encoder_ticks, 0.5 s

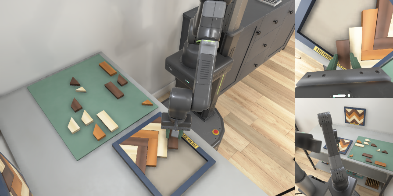R joints -41 47 89 0 45 -5, 481 276 54, 0 0 -100, 72 -69 0, 38. Torso joints 460. Base. Camera 889 605 855, -42 -52 -74, -78 63 0
1584,2583,3055,2044,2554,1991,38,460,0,0,2048

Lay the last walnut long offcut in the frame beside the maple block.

1588,2593,3068,2044,2532,1988,29,460,0,0,2048
